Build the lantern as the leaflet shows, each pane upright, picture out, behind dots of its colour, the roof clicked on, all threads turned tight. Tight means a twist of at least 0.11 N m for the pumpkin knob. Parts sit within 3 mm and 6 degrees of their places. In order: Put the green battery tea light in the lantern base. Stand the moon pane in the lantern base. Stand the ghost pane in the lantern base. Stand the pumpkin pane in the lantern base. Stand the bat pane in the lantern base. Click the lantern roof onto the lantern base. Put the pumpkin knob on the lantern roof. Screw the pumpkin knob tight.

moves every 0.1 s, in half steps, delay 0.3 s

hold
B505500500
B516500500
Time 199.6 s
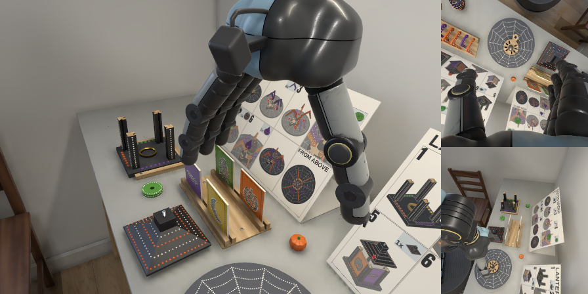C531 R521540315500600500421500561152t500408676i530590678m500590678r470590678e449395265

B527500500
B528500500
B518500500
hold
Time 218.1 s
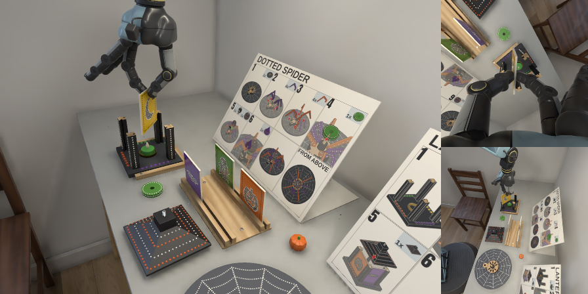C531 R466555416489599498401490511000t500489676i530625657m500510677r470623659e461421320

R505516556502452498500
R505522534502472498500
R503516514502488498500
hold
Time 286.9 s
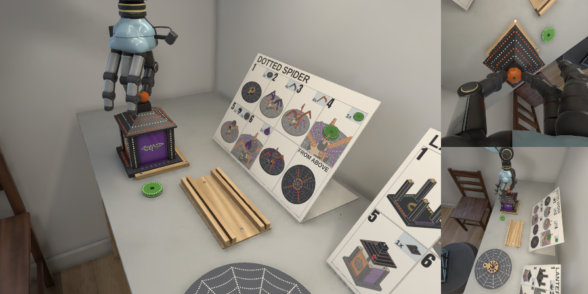C531 R457563430500600500471500404025t500474675i530595676m500523677r470594676e395435352

R500498500t500499500m500501500
R500498500500494500500
R500498500500466502500t500499500
R500498500500436502500t500499500m500501500
R502498500500414502500t500496500m500503500
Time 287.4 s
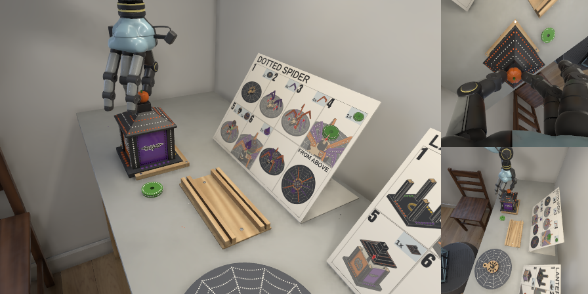C531 R457563430500600500471500404028t500473675i530595676m500524677r470594676e395435352

R502500500500404500500t500496500m500504500
R500500500500400500500t500497500i500504498m500503500r500504498
R500500500500400500500i500515492m500502500r500516492
R502500500500400502500t500499500i500517491m500501500r500517491
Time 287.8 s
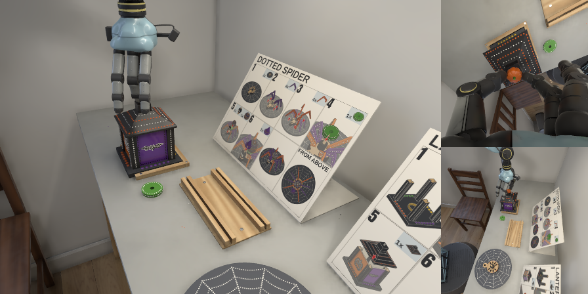C531 R457563430500600500509500400031t500472676i530595676m500526678r470595676e400432351

R502498500500400502500i500516490m500501500r500516490
R500498500500400502500i500516489r500514490
R498500500500400500500i500513490r500513490
R500500500500400500500
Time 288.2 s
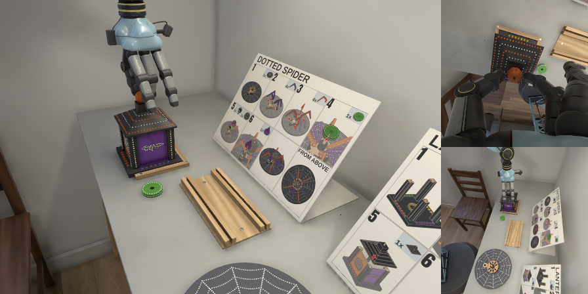C531 R457563430500600500572500431037t500469676i530607670m500529678r470607670e408429348

R500500500500400502500i500503497r500505496
R502498498500400502500i500503497
R500500498500398500500
R498500498500396500500i500504496r500501499
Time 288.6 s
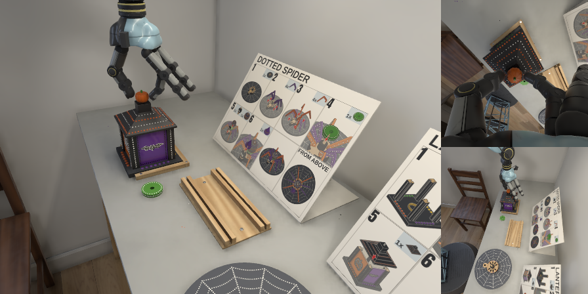C531 R457563430500600500600500504038t500468676i530622659m500530678r470623659e419426344

R500500500500396502500r500502498
R502498500500396502500
R502498500500396500500i500504496
R498500498500396500500i500503497
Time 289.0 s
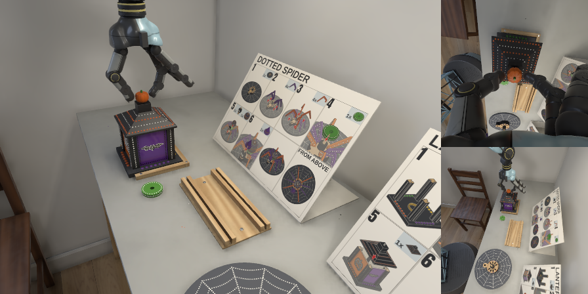C531 R457563430500600500578500563038t500468676i530622660m500530678r470623659e426425342

R500500498500396500500
R502500498500396502500
R502500500500398502500
R500500500500400500500
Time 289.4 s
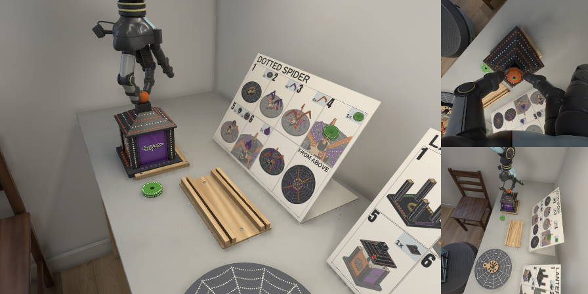C531 R457562430500600500515500599038t500468676i530622660m500530678r470623659e435425339

R500500500500400500500i500503497
R500500498500400500500
R502500498500400500500
R500500500500400502500i500503497
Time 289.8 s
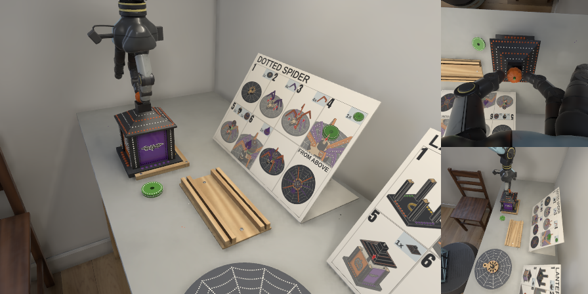C531 R458563430500600500445500583038t500468676i530621660m500530678r470623659e444427336

R500500500500400502500
R502500500502400500500
R500500498502400500500i500503497
R498500498500400500500
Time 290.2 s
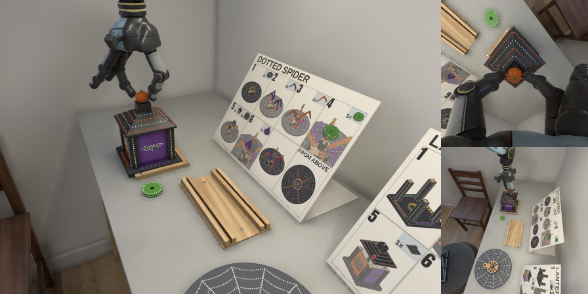C531 R458562429500600500404500527038t500468676i530620661m500530678r470623659e453429334

R500502500500402500500i500503497
R502500502500404500500i500503497
R502500500500404502500i500503497
R500500500500408502500
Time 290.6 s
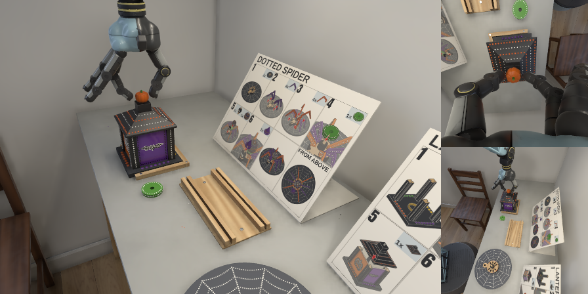C531 R458563429500600500410500457038t500468676i530618663m500530678r470623659e462433331

R502500500502416500500i500505496
R500500500502444500500i500506495
hold
Ri500505496
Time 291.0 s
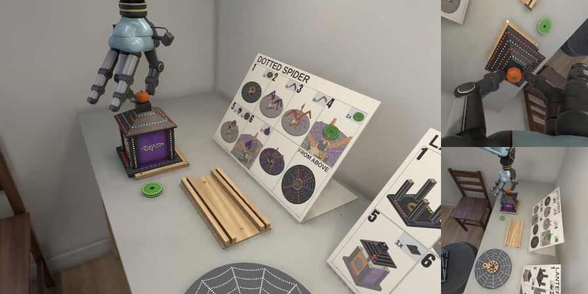C531 R458563429499600499457499410038t500468676i530615665m500530678r470623659e470438329

Ri500505496
Ri500505496
R500500500500500500500t500502500i500503497m500498500r500502498
Rt500504500m500496500
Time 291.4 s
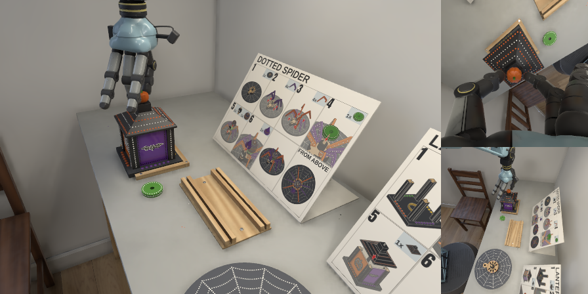C531 R458563429500600500481500402038t500468676i530619662m500530678r470623659e472439328

Ri500502498
Rt500504500m500496500
Rt500504500m500496500
Rt500504500m500496500
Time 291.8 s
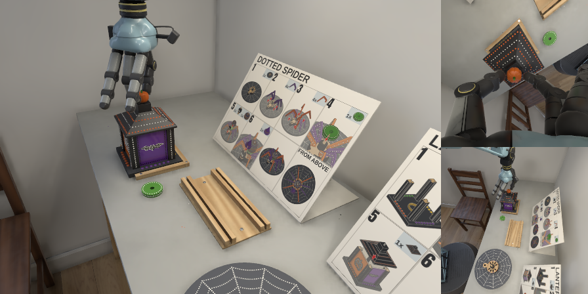C531 R458563429500600500481500402035t500469676i530623658m500528678r470622659e472439328

Rt500501500m500498500
Rt500506498i500496503m500491497r500500499
Rt500511496i500493506m500483494r500496503
Rt500513495i500493506m500480492r500493506
R500500498500512500500t500513496i500492506m500480493r500494505
R500500498500542500500i500492506r500495503
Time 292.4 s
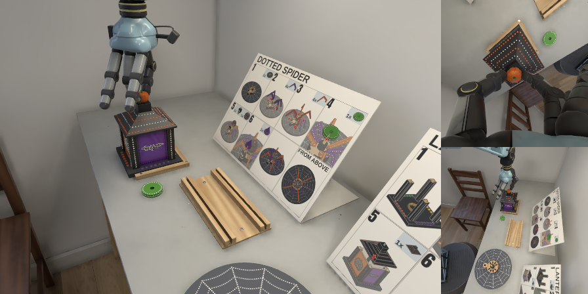C531 R458563429500600500480500402028t500473676i530624658m500524678r470621660e472439328

R500500498500570500500t500513496i500492506r500495503
R500500500500588500500i500492505r500497502
R500500500498594500500i500492505
R500502500498598500500i500492505r500503498
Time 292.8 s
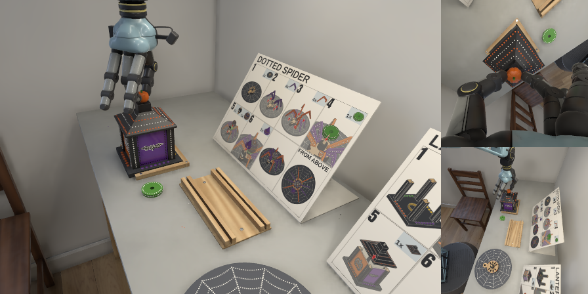C531 R458563429500600500469500405025t500474675i530614665m500523677r470612668e471438329

R500502500498600498500i500492505
R500502498500600498500i500493504
R500502498500600500500
R500502498500600500500
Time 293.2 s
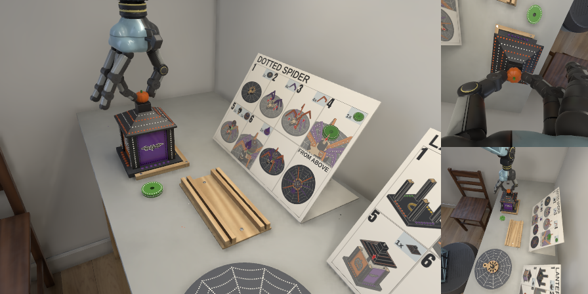C531 R458563429499600500418500443025t500474675i530605671m500523677r470605672e463434331

R500502500498600500500
R500502500498600500500i500498501
R500502500500600500500
R500502498500600498500
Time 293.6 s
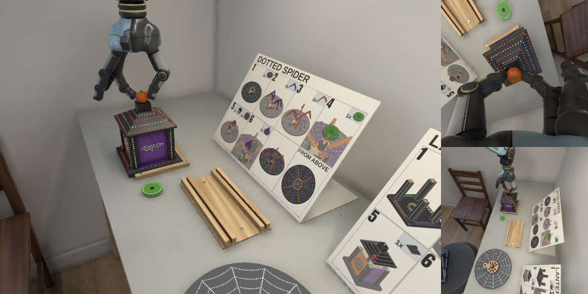C531 R458563429500600500401500511025t500474675i530599675m500523677r470605672e455430333

R500502498500600498500
R500502500500600500500
R500502500500602500500
R500502500498604500500
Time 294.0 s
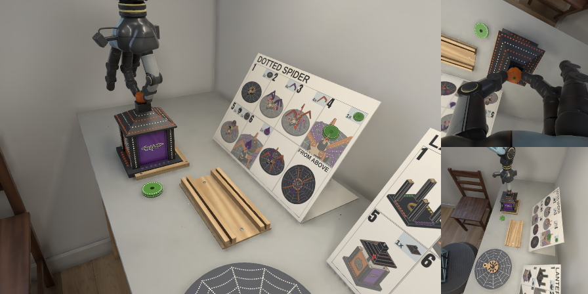C531 R458563430500600500432500573025t500474675i530597676m500523677r470605672e446427336

R500502500498604500500
R500502500500604500500
R500502498500604498500
R500502500500604498500
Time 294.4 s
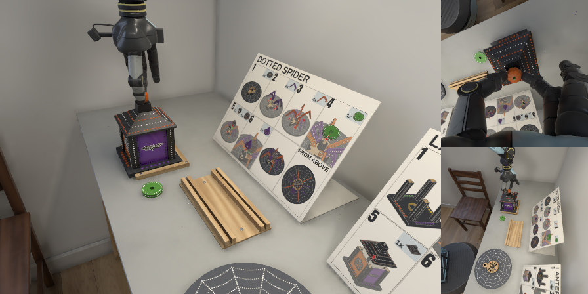C531 R458563430500600500498500600025t500474675i530597676m500523677r470605672e437426339

R500502500500604500500
R500502498500604500500
R500504500500604498500
R500502500500604498500
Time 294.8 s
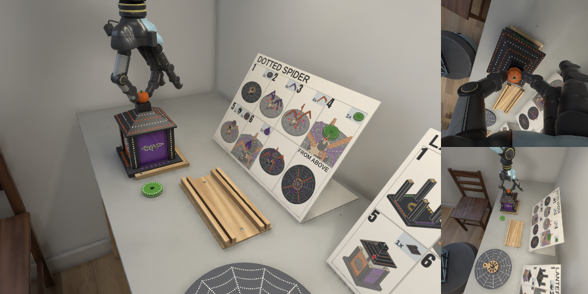C531 R458563430500600500566500575025t500474675i530597676m500523677r470605672e428426342

R500502498500604500500
R500504498500604500500
R500502500500602500500
R500502500500600498500
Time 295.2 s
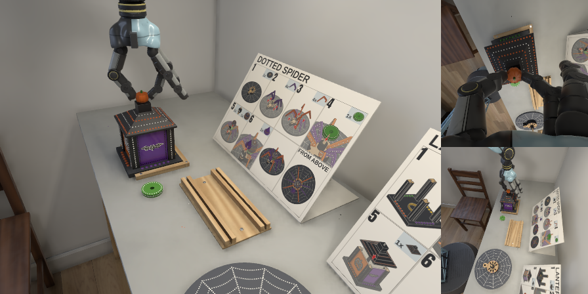C531 R458563430500600500599500511025t500474675i530597676m500523677r470605672e418427345

R500504498500600498500
R500502498500600498500
R500502498500600500500
R500502498500600500500
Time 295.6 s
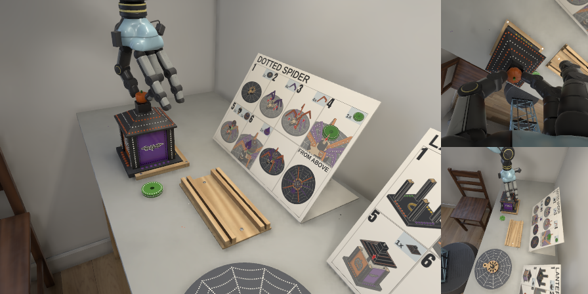C531 R457563430500600500581500442025t500474675i530597676m500523677r470605672e410429347

R500502498500598500500
R500502500500590498500
R500502500500574498500
R500502500500542500500
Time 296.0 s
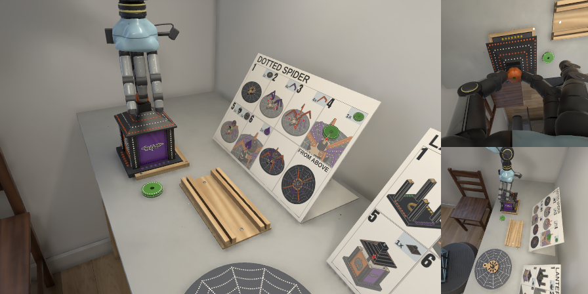C531 R457563430500600500514500401025t500474675i530597676m500523677r470605672e399433351

hold
hold
Rt500511496m500483494
R500500500t500505499m500492498r500501499
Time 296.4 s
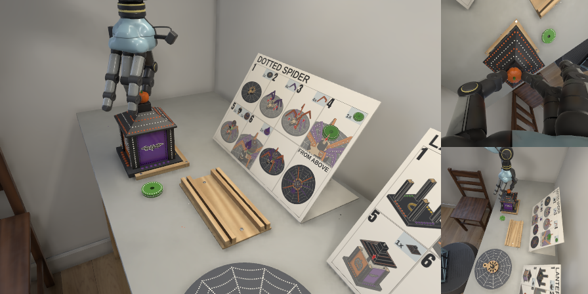C531 R457563430500600500472500404025t500474675i530597676m500523677r470605672e395435352

R500500500500500500500t500499500m500500501r500501500
R500498500500494500500m500501500r500501500
R500500500500468500500t500499500
R500500500500436500500m500501499
R502500498500414500500t500498500i500502499m500502500r500501499
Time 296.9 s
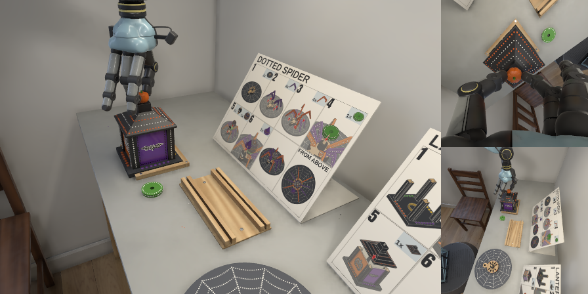C531 R457563430500600500472500404027t500474676i530597676m500524678r470603673e395435352

R502500498500404500500t500495500m500504500r500502499
R500498500500400502500
R500498500500398502500
R502498502500400502500t500499500i500513492r500512492
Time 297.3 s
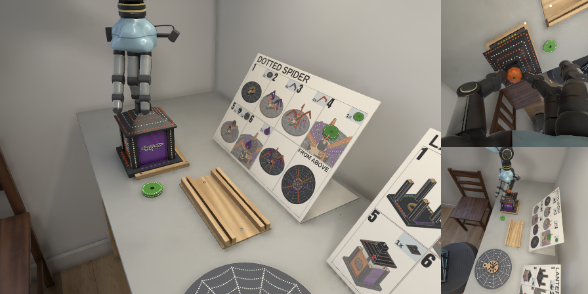C531 R457563430500600500509500400030t500472676i530597676m500526678r470604673e399432351

R500500500500400500500i500516490r500510493
R500500500500400500500i500516490r500515489
R500500500500400500500i500515489m500501500r500511491
R502498500500400502500i500511491
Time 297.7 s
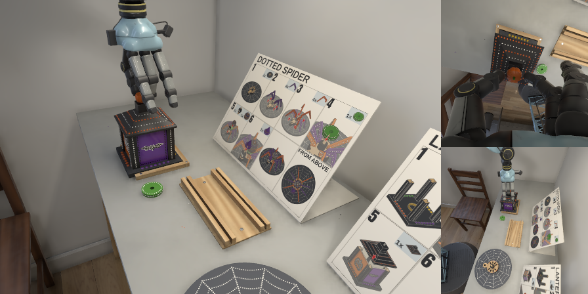C531 R457563430500600500572500431038t500468676i530601674m500529678r470606672e409429348

R500500500500400502500r500506495
R500500500500398502500
R498500500500396500500i500502498
R500498498500396500500
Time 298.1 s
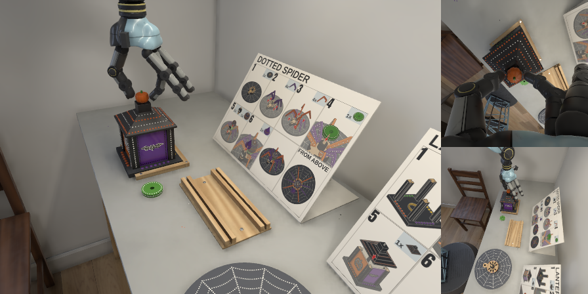C531 R458563430500600500600500495039t500468676i530620661m500530678r470621660e417427345

R500500498500396502500
R502500498500396502500
R502500500500396502500
R500498500500396500500
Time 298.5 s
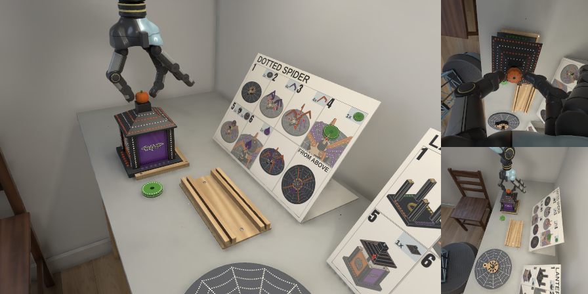C531 R457563430500600500577500564039t500468676i530624657m500530678r470624657e426425342

R500498500500398500500
R500500498500398500500
R500500498500396502500
R500500498500398502500
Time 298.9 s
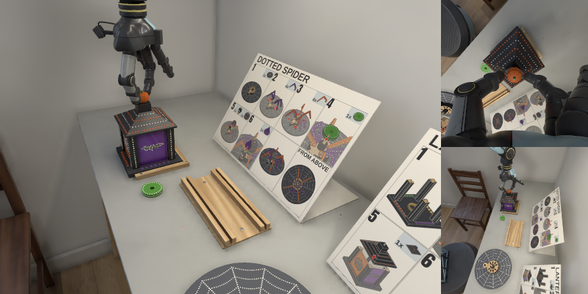C531 R458563430500600500514500599039t500468676i530624657m500530678r470624657e436426339

R500500500500400500500
R500500500502400500500
R500500500502400502500
R502500498500400502500e538512488
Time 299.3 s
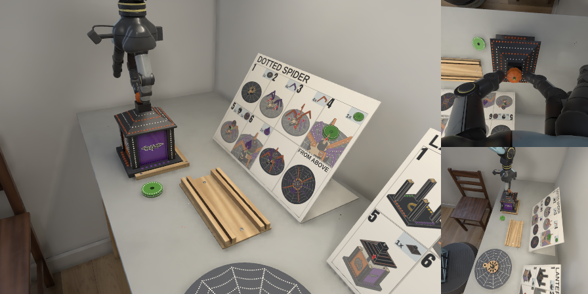C531 R458563430499600500444500583039t500468676i530624657m500530678r470624657e445427336

R502500498500400500500
R498500500500400500500
R500500500502400500500
R502500500502400500500
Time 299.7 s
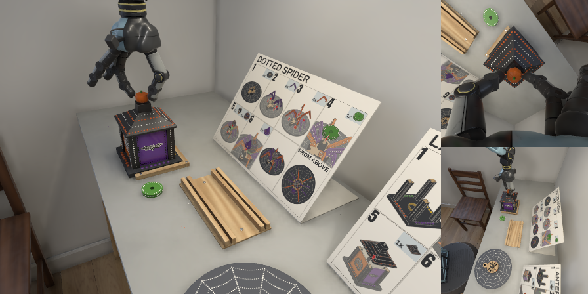C531 R458563429499600500403499526039t500468676i530624657m500530678r470624657e453429334

R502502498500402500500
R500500500500404500500
R500500500500404500500
R500500500502408502500
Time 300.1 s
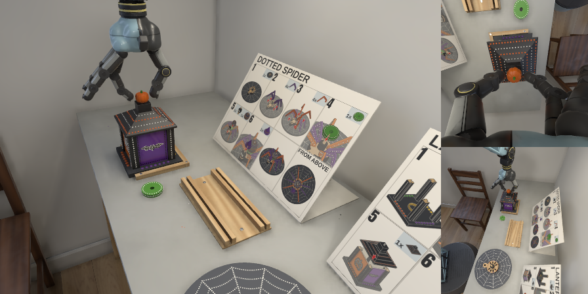C531 R458563429500600500410500456039t500468676i530624657m500530678r470624657e461432331

R500500500502416502500
R500500500500444500500
R500500500
hold
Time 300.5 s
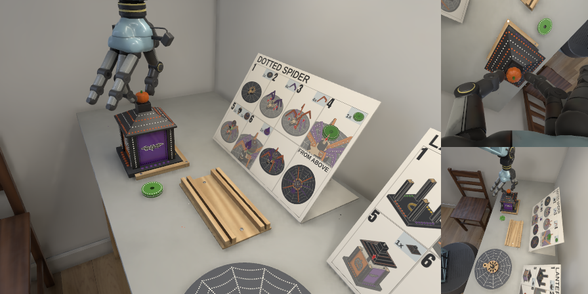C531 R458563429500600500458500409039t500468676i530624657m500530678r470624657e469437329

hold
hold
Rt500503500m500497500
Rt500505500m500495500
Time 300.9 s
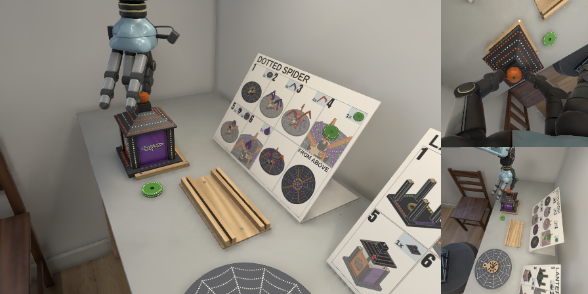C531 R458563429500600500482500402039t500468676i530624657m500530678r470624657e472439328

hold
Rt500505500m500495500
Rt500499500m500495500
Rt500501500m500499500
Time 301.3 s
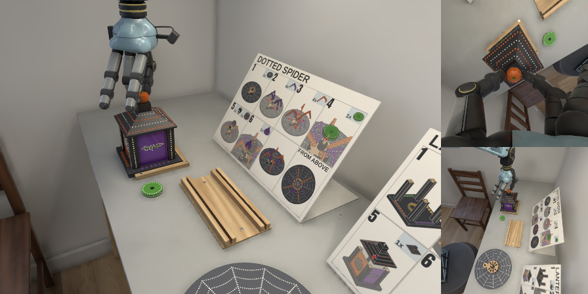C531 R458563429500600500482500402033t500471676i530624657m500527678r470624657e472439328

Rt500506498i500498502m500491497r500499501
Rt500515495i500494505m500481492r500495504
Rt500520493i500493506m500472488r500492507
Ri500492506r500492507
R500500500500512500500t500519493i500492506r500492506
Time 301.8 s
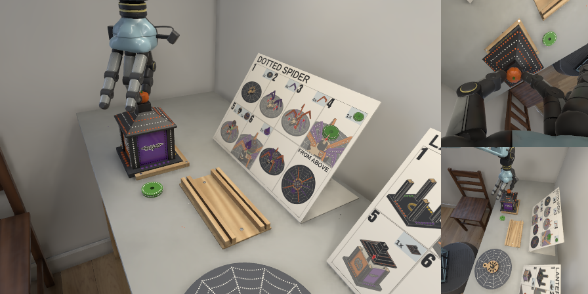C531 R458563429500600500481500402028t500472676i530624658m500523678r470624658e472439328

R500500500500542500500i500492506r500492506
R500500500500570500500i500492505r500492505
R498500500500588500500i500492505r500492505
R500502498500594500500i500492505
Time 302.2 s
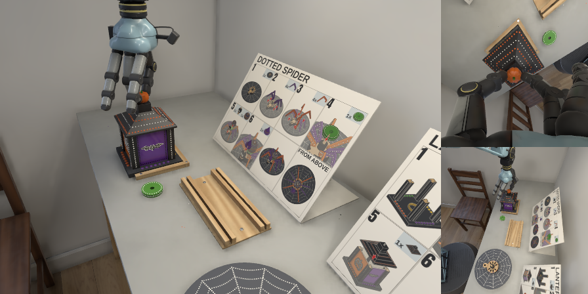C531 R458563429500600500470500405025t500474675i530613666m500522677r470613667e470438329

R500502500500598500500i500492505r500493504
R500502500498600500500i500492505r500494503
R500502500498600500500i500492504r500495503
R500502500498600498500r500496502
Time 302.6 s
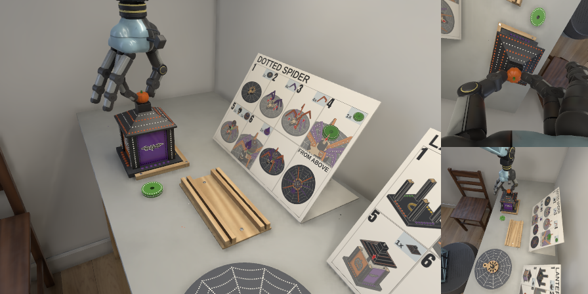C531 R458563429500600501424500435025t500474675i530605671m500522677r470606671e465434330

R500502500500600498500r500496502
R500502500500600500500
R500502500500600500500i500498501
R500502500498600500500
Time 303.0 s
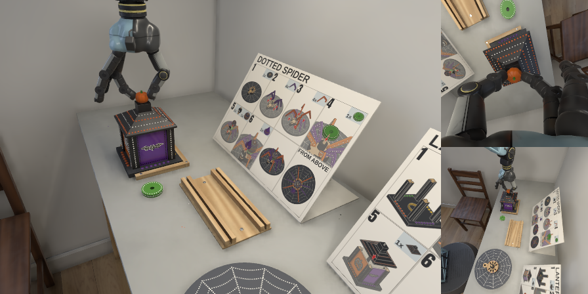C531 R458563429500600500400500501025t500474675i530596676m500522677r470600675e456431333

R500502500498600498500r500498501
R500502500500600498500
R500502500500602500500
R500502500500604500500
